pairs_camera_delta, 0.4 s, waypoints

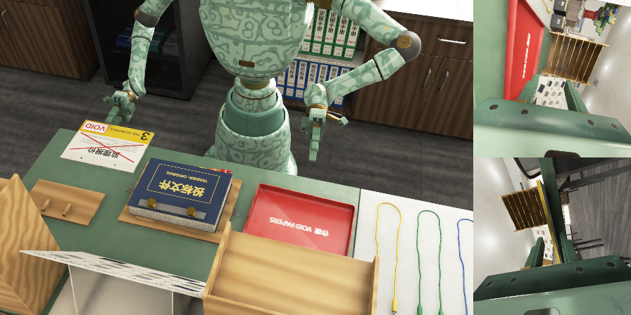R -447 -117 1625, -27 72 -64, 0 67 75, 32. L 226 -15 1350, -16 86 -49, -4 -50 -86, 50. Base. Camera 1147, 0 -66 -75

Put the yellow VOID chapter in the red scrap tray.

R: position x=-8 y=+20 z=-18 rotation rx=+0.3 ry=+0.1 rz=+0.0 | L: position x=+0 y=+0 z=+0 | base forward=+0 left=+0 turn_left=+0.0
